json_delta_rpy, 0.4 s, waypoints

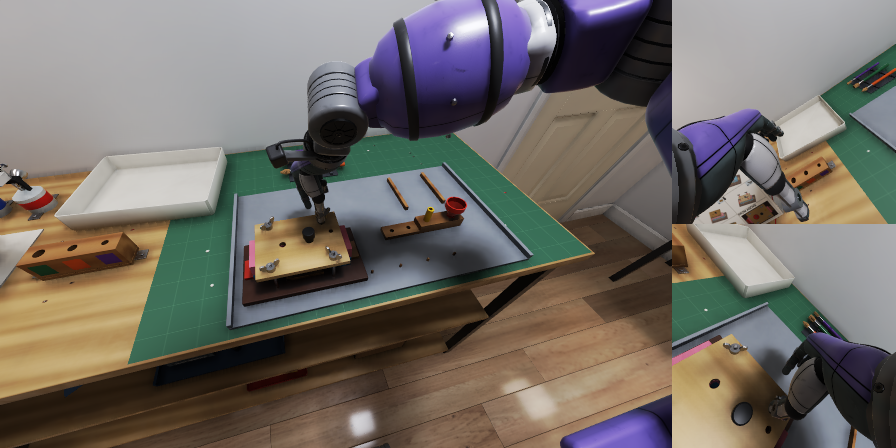R 509 -58 97, -19 -5 -98, 95 25 -20, 28, tips 15 17 124, 15 76 125, 7 43 74, -10 41 66. L 477 352 328, 0 0 -100, -100 0 0, 96, tips 15 12 123, 21 -106 124, 4 -106 125, -13 -107 122. Base. Head -14 48. Camera 177 -20 424, 65 -16 -74, -24 -97 0

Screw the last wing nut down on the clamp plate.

{"right": {"position": {"x": 22.8, "y": 6.7, "z": -0.5}, "grip": 0.18, "thumb": {"thumb_x": -0.1, "thumb_y": 0.1, "thumb_z": 0.0}, "index": {"index_x": 0.0, "index_y": 0.1, "index_z": 0.0}, "middle": {"middle_x": 0.0, "middle_y": 0.5, "middle_z": -0.7}, "ring": {"ring_x": 0.0, "ring_y": 0.0, "ring_z": 0.1}}, "left": {"position": {"x": 0.1, "y": 0.5, "z": -0.3}}}
